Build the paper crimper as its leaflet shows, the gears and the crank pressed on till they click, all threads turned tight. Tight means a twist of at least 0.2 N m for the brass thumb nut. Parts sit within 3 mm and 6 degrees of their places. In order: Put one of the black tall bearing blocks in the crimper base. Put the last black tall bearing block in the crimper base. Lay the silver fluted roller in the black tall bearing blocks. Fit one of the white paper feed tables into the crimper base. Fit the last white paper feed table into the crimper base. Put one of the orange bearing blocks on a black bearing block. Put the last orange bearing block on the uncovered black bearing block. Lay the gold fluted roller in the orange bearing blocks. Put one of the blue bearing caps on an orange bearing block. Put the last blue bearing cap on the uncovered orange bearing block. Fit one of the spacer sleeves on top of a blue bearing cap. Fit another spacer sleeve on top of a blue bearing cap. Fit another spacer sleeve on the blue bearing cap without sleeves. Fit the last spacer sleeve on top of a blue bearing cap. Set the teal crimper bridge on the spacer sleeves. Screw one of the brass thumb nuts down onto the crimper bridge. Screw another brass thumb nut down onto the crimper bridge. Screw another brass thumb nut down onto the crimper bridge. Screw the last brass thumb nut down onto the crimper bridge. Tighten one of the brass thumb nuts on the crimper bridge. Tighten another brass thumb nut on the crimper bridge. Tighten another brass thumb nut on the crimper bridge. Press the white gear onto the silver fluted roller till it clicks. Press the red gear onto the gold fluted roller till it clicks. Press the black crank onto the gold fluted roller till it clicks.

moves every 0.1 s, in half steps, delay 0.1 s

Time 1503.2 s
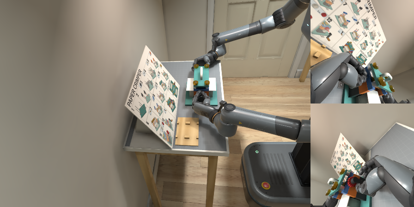C544 R536685500485499401403517515027t517525623i525568625m506568625r487540566e644641530 L527681445514501599598483486000t516459622i524448625m506449625r487459561e623654358

R498500484
Lt500498500i500502499m500501499
hold
hold
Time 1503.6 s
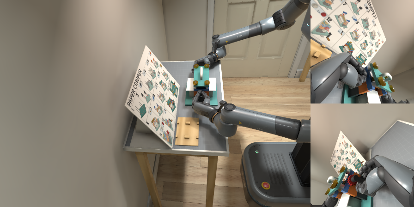C544 R536686497485499401403517515026t517525623i525568625m506568625r487540566e644642530 L527681445514501599598483486000t515459622i524449625m506449625r487459561e623654358

Rt500502501i500496500m500496500
R500500498t500504501i499494500m500495500 L500500498
Rt500504500m500495500 Lt501498500
Rt500506500i499494500m500495500
